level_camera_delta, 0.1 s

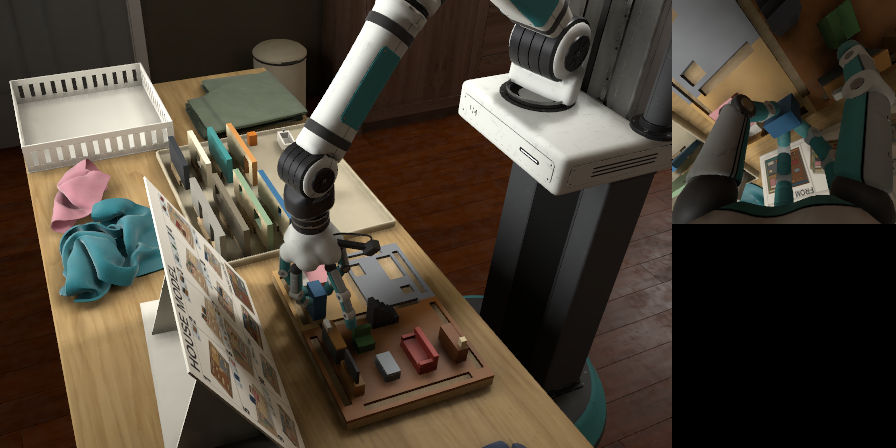R -9 794 869, 6 100 4, -93 7 -37, 24, tips 0 -22 147, 89 -29 145, 11 16 147, -12 16 147, -90 -29 145. Base. Camera 867, 2 60 80, 100 -3 0

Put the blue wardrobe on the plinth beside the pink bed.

R499488500500500500509t500495500i502500499m504504500r496504500l499500499 B500500500
